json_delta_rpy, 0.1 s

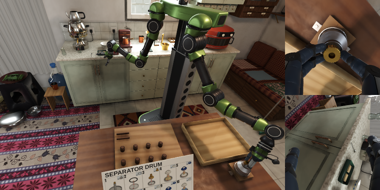R 445 -648 152, 50 -60 -62, 40 -47 79, 126, tips 0 -75 146, 12 74 147, -12 74 147. L 101 843 106, -1 0 -100, 96 28 -1, 25, tips 0 22 145, 12 -20 146, -12 -20 146. Base. Camera 862 849 902, -43 -64 -64, -86 51 6

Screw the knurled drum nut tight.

{"left": {"position": {"x": 0.3, "y": -0.3, "z": -0.1}, "rotation": {"roll": 0.1, "pitch": -0.1, "yaw": -12.3}, "grip": 0.08, "thumb": {"thumb_x": 0.0, "thumb_y": -1.2, "thumb_z": -0.5}, "index": {"index_x": 0.0, "index_y": 1.0, "index_z": -0.3}, "middle": {"middle_x": 0.0, "middle_y": 1.0, "middle_z": -0.4}}}
